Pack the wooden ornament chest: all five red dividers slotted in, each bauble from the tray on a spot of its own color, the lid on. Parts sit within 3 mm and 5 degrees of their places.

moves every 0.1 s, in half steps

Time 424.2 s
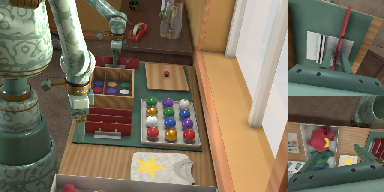C531 R471694514500600499471501596110e448573531 L492747733500600500500500600028e432655753

hold
L500500500500500500472
hold
hold
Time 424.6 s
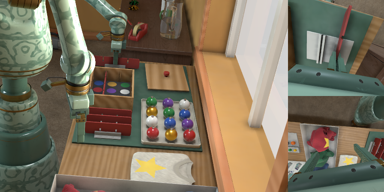C531 R471694514500600499471501596110e448573531 L492747733500600500500500600003e432655753

hold
hold
hold
L498486499
L498472499
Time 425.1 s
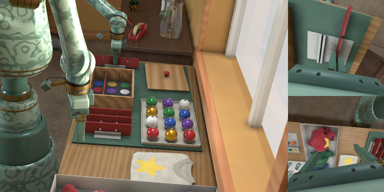C531 R471694514500600499471501596110e448573531 L492746733500600500500500600003e432655754

L500446500
L501426498
L502420492500504500500
L501428482499510502500
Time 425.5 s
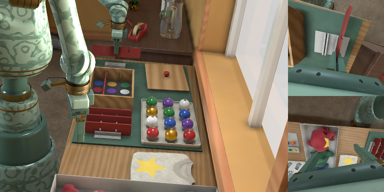C531 R471694514500600499471501596110e448573531 L492731732501600501502499600003e431647760

L505448460499526502500
L507470438499542502500
L510488413500558500500
L511498401500566500500
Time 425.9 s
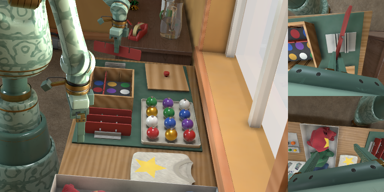C531 R471694514500600499471501596110e448573531 L493725717500600501536499593003e436643757

L513500396498570499500
L511500395498570501500
L512498393498572499500
L512498393500572500500
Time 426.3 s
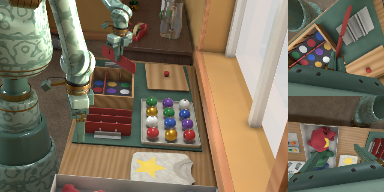C531 R471694514500600499471501596110e448573531 L495725695500600500578499562003e447643745

L512500393500572500500
L511500395498568499500
L511502403498564499500
L510506415500558500500
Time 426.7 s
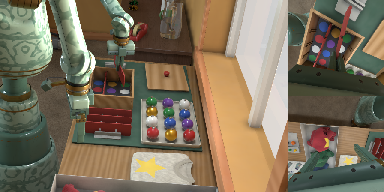C531 R471694514500600499471501596110e448573531 L497726673500600501598500517003e455643728

L507512438500542500500
L505516462498526499500
L501512484498512499500
L499504496
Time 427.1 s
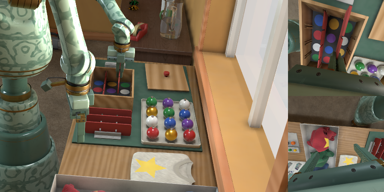C531 R471694514500600499471501596110e448573531 L498729666500600500600500500003e457644718

hold
hold
hold
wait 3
L498504499501500498500
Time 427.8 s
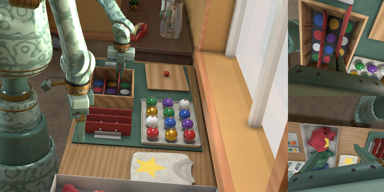C531 R471694514500600499471501596110e448573531 L498729666500600500600500501003e457644718

L498508499
L500510500
L500508500
L499510502
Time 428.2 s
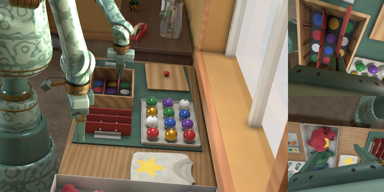C531 R471694514500600499471501596110e448573531 L498731666501600500600499501003e457646718

L499510502
L498510499
L498510499
L500512500
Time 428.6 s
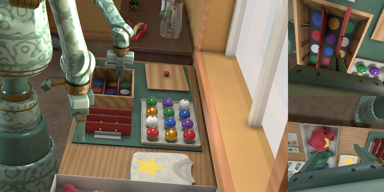C531 R471694514500600499471501596110e448573531 L497734666501600500600499501003e456647717

L500512500
L500510500
L499510502
L498510499
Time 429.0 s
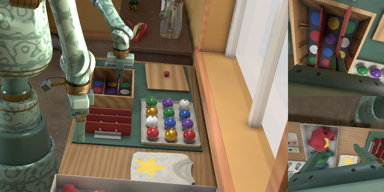C531 R471694514500600499471501596110e448573531 L498736666501600500600499501003e456649716

L498510499500502500500
L500510500
L500512500
L500512500
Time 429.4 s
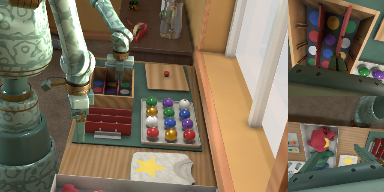C531 R471694514500600499471501596110e448573531 L498738666500600500600500500003e455650715

L500510500
L499510502
L498510501
L498510499
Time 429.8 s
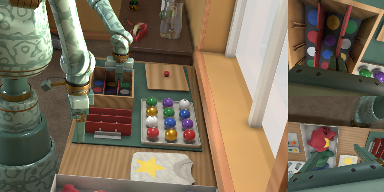C531 R471694514500600499471501596110e448573531 L498741666501600500600499500003e455652714

L500510500
L500512500
L500512500
L498510499
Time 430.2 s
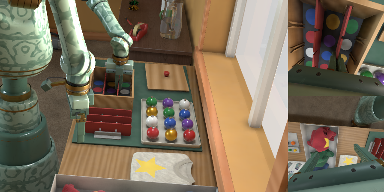C531 R471694514500600499471501596110e448573531 L498744666500600500600500500003e454653712

L498510501
L499510502
L500510500
L500510500500500500517
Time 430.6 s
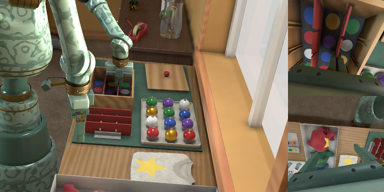C531 R471694514500600499471501596110e448573531 L498746666500600500600500500003e454655711

hold
hold
hold
hold
hold
